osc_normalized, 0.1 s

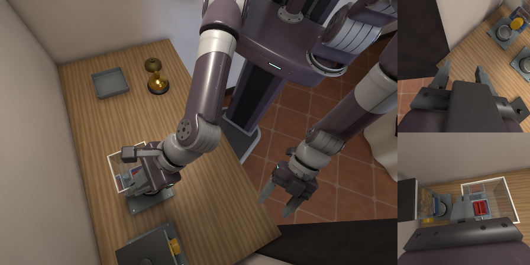R 697 -1 271, 58 -32 -75, -44 -90 4, 3. L 501 304 199, 63 11 -77, 17 -99 0, 60. Base. Camera 703 151 757, -39 -23 -89, -62 78 7

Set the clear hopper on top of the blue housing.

[-0.016, -0.006, -0.008, 0.003, -0.020, 0.001, 1.00, -0.002, 0.000, 0.001, 0.000, 0.000, 0.000, -0.29, 0.000, 0.000, 0.000]
